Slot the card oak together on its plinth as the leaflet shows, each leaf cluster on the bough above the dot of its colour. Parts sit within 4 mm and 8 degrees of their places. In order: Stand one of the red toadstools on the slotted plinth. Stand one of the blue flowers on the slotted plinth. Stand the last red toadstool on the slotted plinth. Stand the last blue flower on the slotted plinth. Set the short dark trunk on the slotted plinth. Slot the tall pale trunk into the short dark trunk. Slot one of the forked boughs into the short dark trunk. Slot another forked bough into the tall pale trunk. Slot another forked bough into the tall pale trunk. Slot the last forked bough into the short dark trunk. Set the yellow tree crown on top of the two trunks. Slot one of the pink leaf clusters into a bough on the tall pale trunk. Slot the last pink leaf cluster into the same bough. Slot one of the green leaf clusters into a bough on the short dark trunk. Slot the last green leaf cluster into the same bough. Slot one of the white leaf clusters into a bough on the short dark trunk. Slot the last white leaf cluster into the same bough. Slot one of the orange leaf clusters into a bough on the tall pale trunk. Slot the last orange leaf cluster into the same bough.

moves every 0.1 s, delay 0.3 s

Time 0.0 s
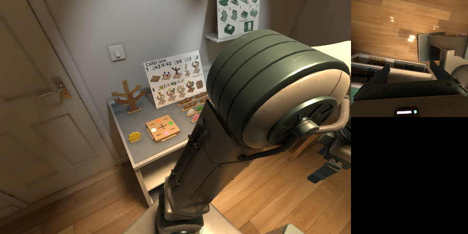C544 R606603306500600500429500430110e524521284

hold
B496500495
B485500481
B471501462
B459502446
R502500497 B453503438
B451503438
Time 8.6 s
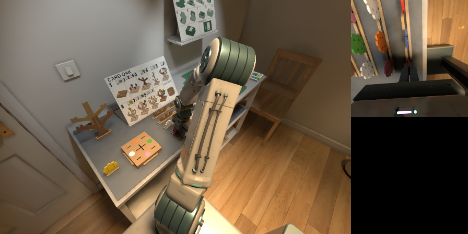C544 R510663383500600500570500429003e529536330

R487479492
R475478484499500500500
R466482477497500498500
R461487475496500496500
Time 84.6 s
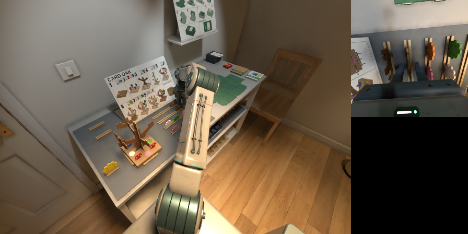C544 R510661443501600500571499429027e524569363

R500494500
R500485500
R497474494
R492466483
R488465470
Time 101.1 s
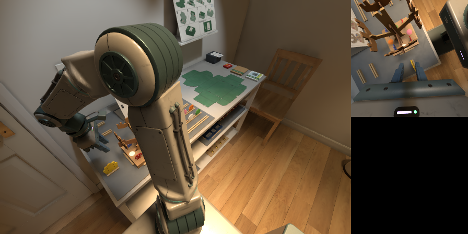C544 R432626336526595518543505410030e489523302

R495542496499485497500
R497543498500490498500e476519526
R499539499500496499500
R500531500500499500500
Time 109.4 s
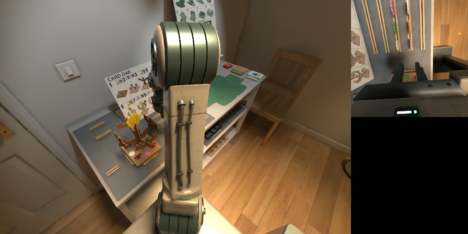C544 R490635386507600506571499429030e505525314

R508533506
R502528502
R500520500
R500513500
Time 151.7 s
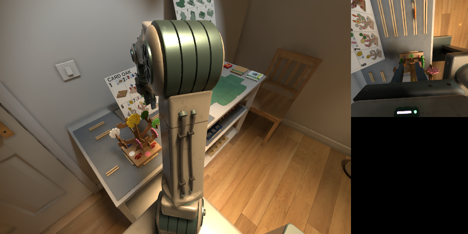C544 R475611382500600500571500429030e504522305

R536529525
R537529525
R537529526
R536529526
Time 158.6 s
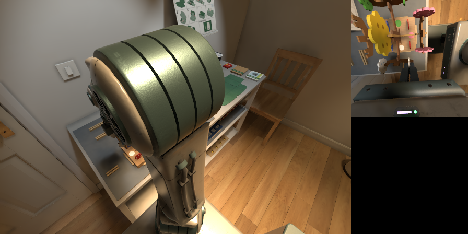C544 R450621340501600500571499429003e497519281

R500501500
hold
hold
hold
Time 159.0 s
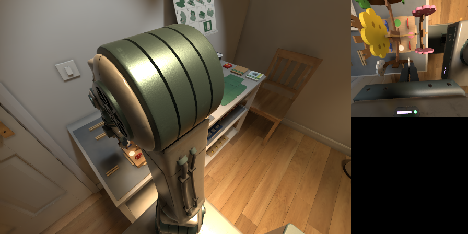C544 R450624340501600500571499429003e497519282

R500500500500500500523
hold
hold
hold
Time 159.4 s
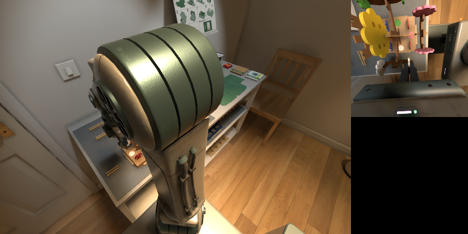C544 R450624340501600500571499429003e497519282

hold
R500492500
R500482500
R501469500
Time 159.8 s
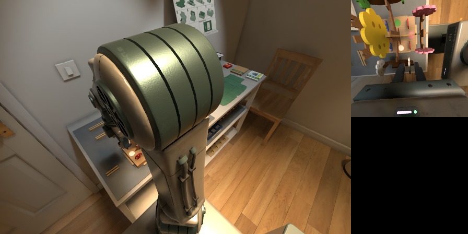C544 R450624340501600500571499429026e497519282

R502459502500500500504
R508455508e496501479
R515457516e497501488
R524470525e500500502
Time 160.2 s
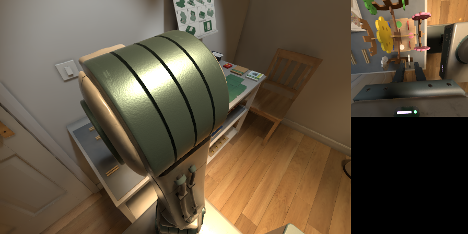C544 R450614340501600501571500429026e497520277

R532486533
R535503536
R535516536
R533523534
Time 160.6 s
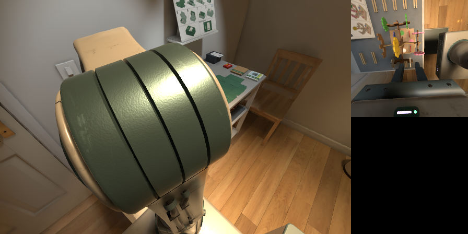C544 R458598349501600501571500429030e496520271

R531526532
R531529531
R530531530
R529532530
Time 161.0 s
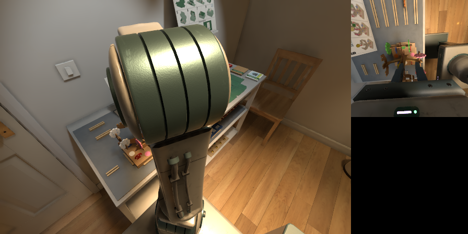C544 R471604362501600500571499429030e499519283

R529532530
R528532529
R528532529e519512537
R528532529e520514538
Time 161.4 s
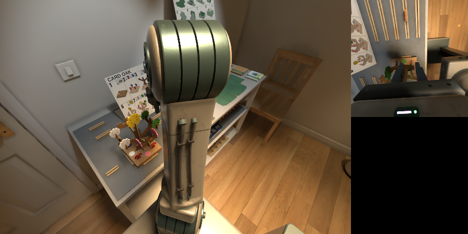C544 R485619377501600500571499429030e504521299

R529532529
R528532529
R528533529
R527533527
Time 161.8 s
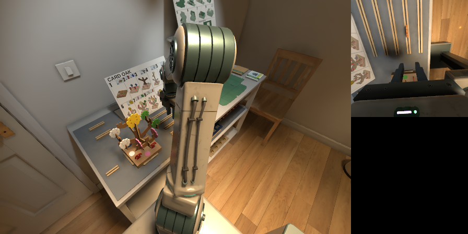C544 R497633390501600500571499429030e512526315

R523534524500500500500
R515533516
R507531507
R502524502
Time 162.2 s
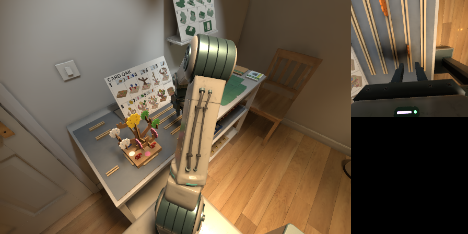C544 R508646401501600500571499429030e519535331

R500517500
R500510500
hold
hold
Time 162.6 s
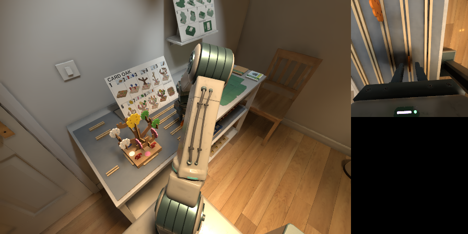C544 R512660405501600499571499429030e522542340

hold
R500500499500500500470
hold
hold
hold
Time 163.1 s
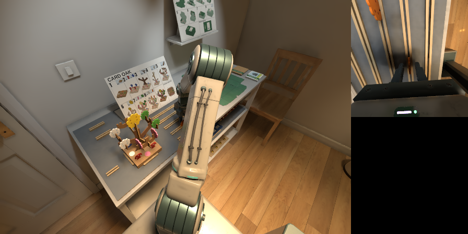C544 R512662405501600500571499429030e522543341

R500499500
R500491500
R499481500
R497468499500504500500
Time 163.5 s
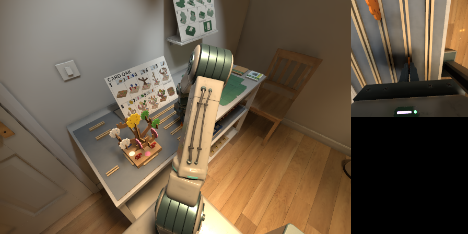C544 R512662405501600500571499429003e522543341

R494457497500508500500
R489454495500513500500
R483457492500517500500
R478461490500519500500
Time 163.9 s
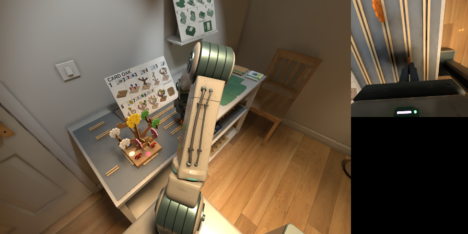C544 R512654405501600500569499428003e521539337

R474464488499519500500
R471467486499519501500
R469470486500519501500
R468472485500519500500
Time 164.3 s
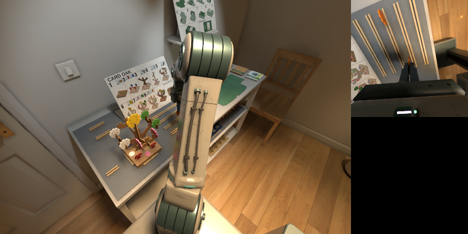C544 R505635402501600500550500413003e515531326

R466474484499519500500
R465475484499519500500
R465476484500519500500
R464477483500519500500
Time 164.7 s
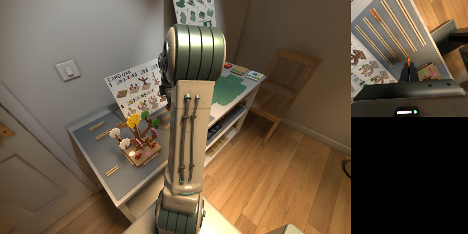C544 R492621395501600500523500403003e508526317

R463478483500519501500
R463480483500519501500
R463481482499519500500
R461484482499520500500
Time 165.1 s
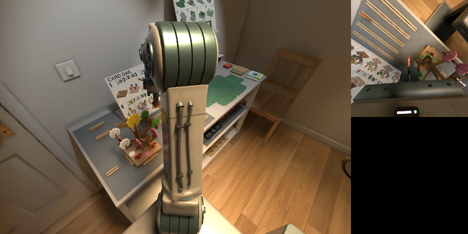C544 R476611388501600500494500400003e503523309

R460487482500520500500
R460491481500519500500
R459497481500519501500
R462509482500519501500
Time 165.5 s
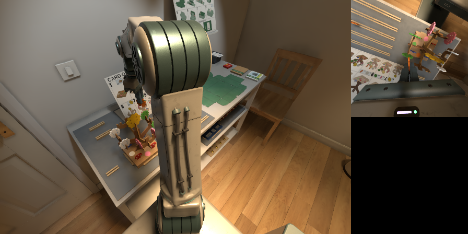C544 R462603381501600500469500405003e499522305

R466521484500518500500
R476529489500514500500
R486532494500508501500
R494527497500504501500
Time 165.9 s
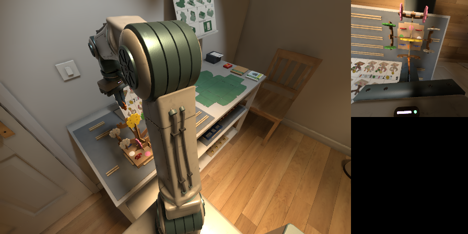C544 R443602372501600500440500420003e495523304

R498520499
R500511500
R501504500
hold
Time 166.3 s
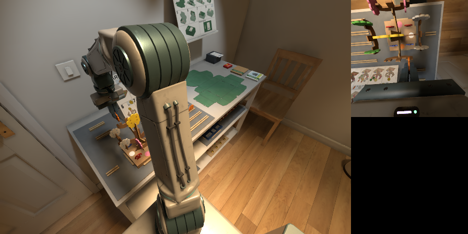C544 R436614369500600500429500429003e492524308

R500500500
hold
R500501500
R500503500
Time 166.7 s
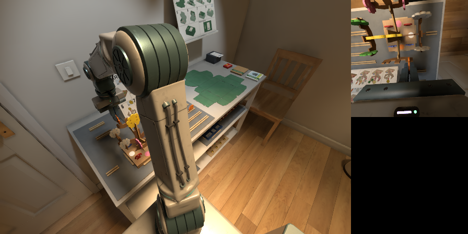C544 R436617368500600500429500429003e491524309

R500504500
R500504500
R501504500
R501504500
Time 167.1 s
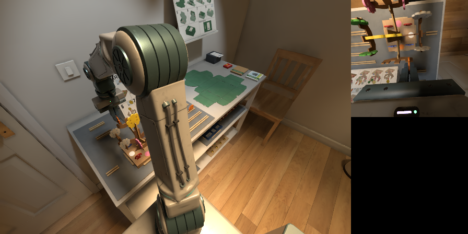C544 R436618368500600500429500429003e491525310

R500504501
R500505500
R500505500e502502506
R500504500e502502506
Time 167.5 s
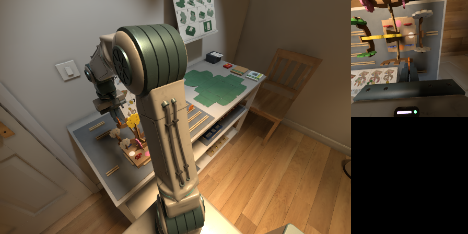C544 R436620368500600500429500429003e491525310

R500504500499501500500e499502504
R500505500
R500505500
R500504500
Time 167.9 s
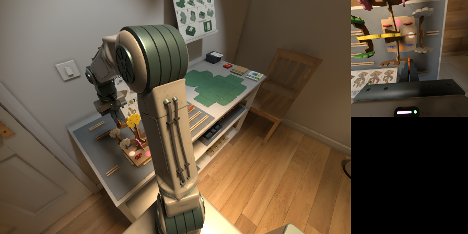C544 R436621369500600500429500429003e492525312

R500503500
hold
hold
hold
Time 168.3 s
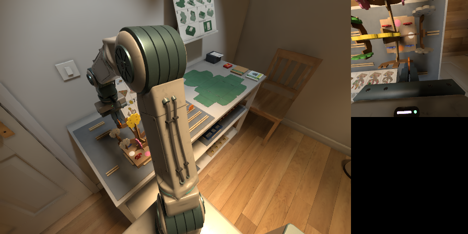C544 R436624369500600499429500430003e491526313

hold
R500500500500500500523
hold
hold
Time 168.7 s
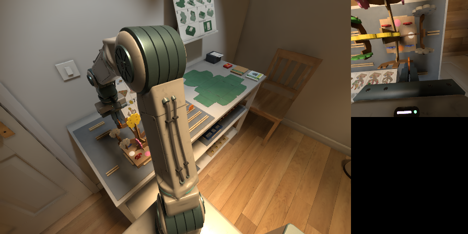C544 R436624369500600499429500430003e491526313

hold
R500496500
R500487500
R501476500500499500500
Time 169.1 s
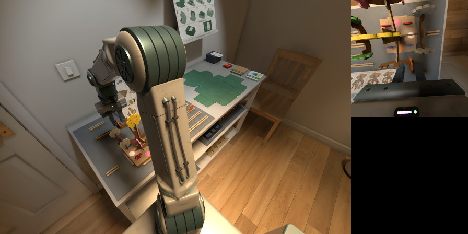C544 R436624369500600499429500430026e491526313

R504464503500498500500
R510459508500495500504
R521463516500490500500
R531472524500486500500
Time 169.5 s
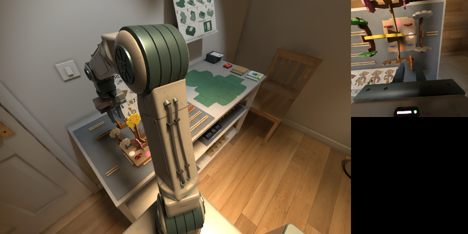C544 R436619369501600499429500429026e492525311

R538483529500484500500
R540493531500483499500
R541501532500482499500
R541506532500482500500
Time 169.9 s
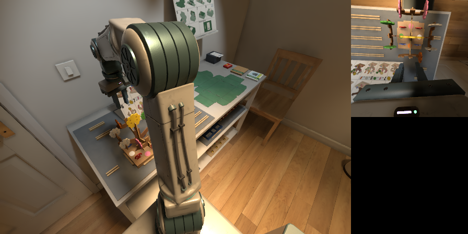C544 R446602377500600499442500419030e495523307

R541508531500482500500
R540510530500481500500
R539513531501481500500
R540515531501482500500e516509522
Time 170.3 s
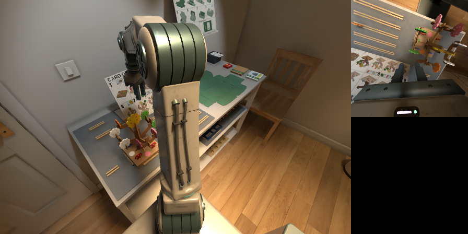C544 R464603391501600499466499406030e499525312

R539515530501482500500
R539516530500482500500
R538518529500482499500
R538520529501482499500
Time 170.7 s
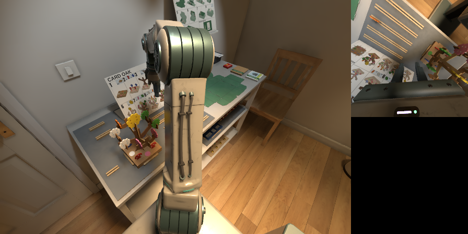C544 R481609404500600499493499400030e505528321

R538520529501482500500
R537521528500482500500
R536523528500482500500
R535526527501482500500
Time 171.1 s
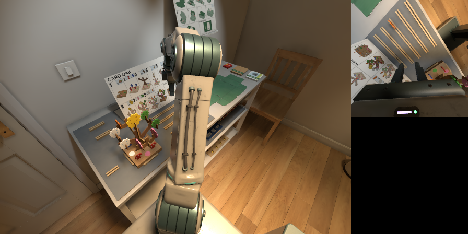C544 R497617417501600500521499402030e512534332

R534529526501482500500
R531532524501482500500
R528537522500482500500
R523540518500484500500
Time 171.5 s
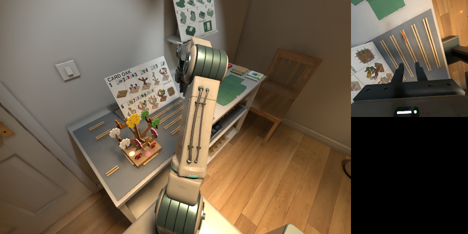C544 R513627429501600499546499411030e520544343

R516544513501488500500
R509543507501492499500
R504537502
R501530501
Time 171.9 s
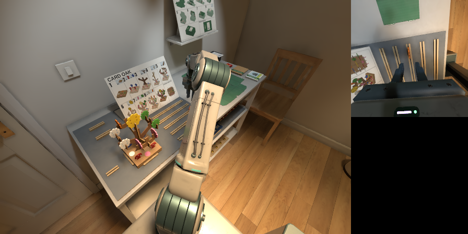C544 R523641437500600499565499424030e527557353

R500522500
R499514500
R500506500
R500501500
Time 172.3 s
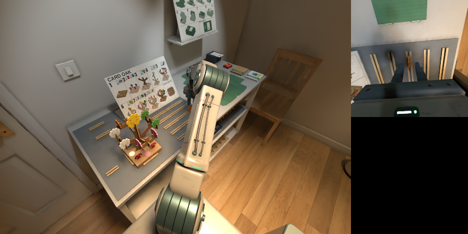C544 R526658439501600499571499429030e530565358

hold
hold
R500500500500500500470
hold
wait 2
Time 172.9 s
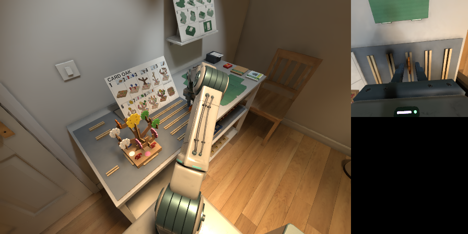C544 R526662439501600500570499429030e530566359

R500496499
R500488500
R499476499500501500500
R496465497500504500500
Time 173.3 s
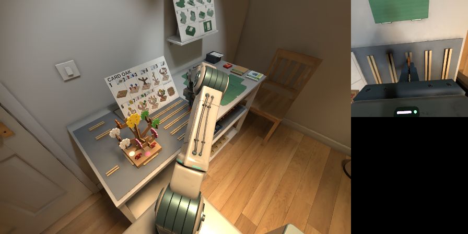C544 R526662439501600500570499429003e530566359

R492458495500508500500e497480487
R487456491500512500500e493477484
R483458487500516500500
R478461484500518501500
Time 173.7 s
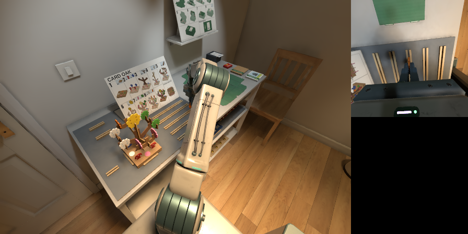C544 R525652439501600500568499427003e529561356

R474465481499518501500
R472469480499518500500
R470472479499518500500
R469473477500518500500
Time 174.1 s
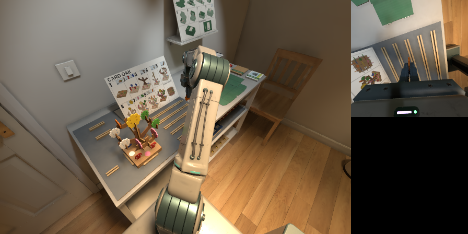C544 R518634433501600500551500414003e524550349

R469475477500518500500
R468476476500518500500
R467477476499518500500
R467478476499518500500
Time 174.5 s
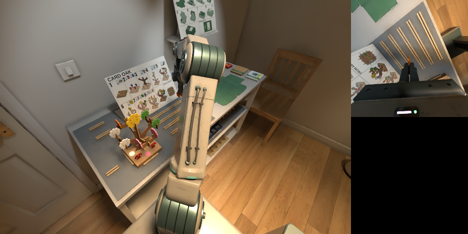C544 R505621424501600500525500403003e516540339

R466479476499518501500
R465481475500518501500
R465481475500518500500
R465483475499518500500
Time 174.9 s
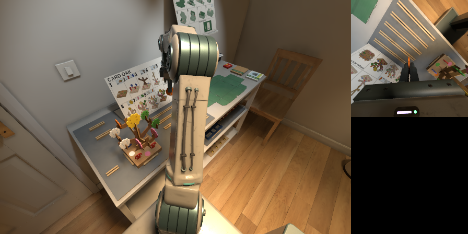C544 R491611414501600500498500400003e509533330

R464486475499518500500
R464488474500518500500
R464491473500518500500
R463498472500519501500
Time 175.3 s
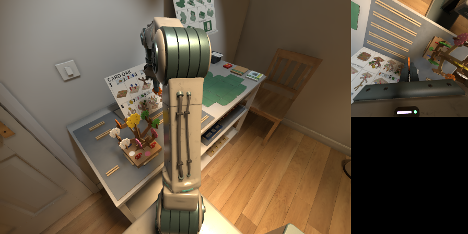C544 R476603403501600500471500404003e503528321

R464506474500518501500
R468518477499516500500
R475527482499513500500
R485531490500509500500
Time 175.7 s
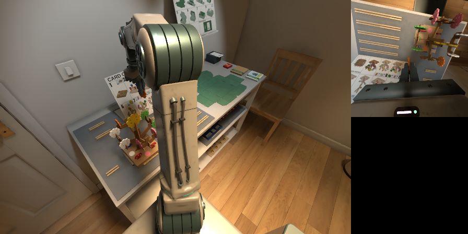C544 R461600391500600500446500416003e498525313

R493527495500505501500
R497521498
R499515500
R500507500
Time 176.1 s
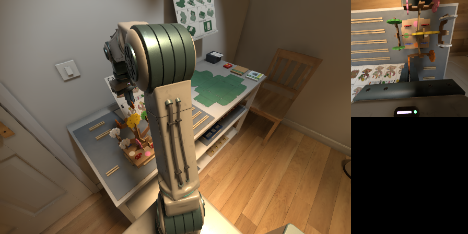C544 R450610383501600500430500428003e495525312

hold
hold
hold
R500501500500500499500
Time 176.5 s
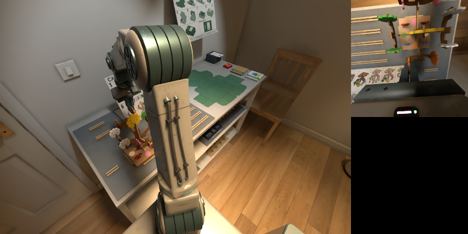C544 R449616383500600499429499429003e494526314

R500502499
R500503499
R501504500
R501504500
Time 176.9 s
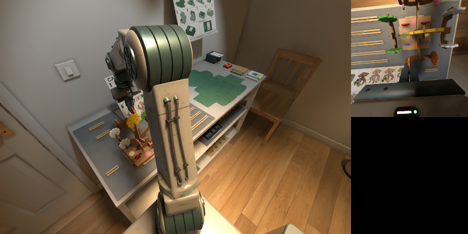C544 R449617383501600499429500429003e494526314

R500505500
R500505500
R500505501
R501505501
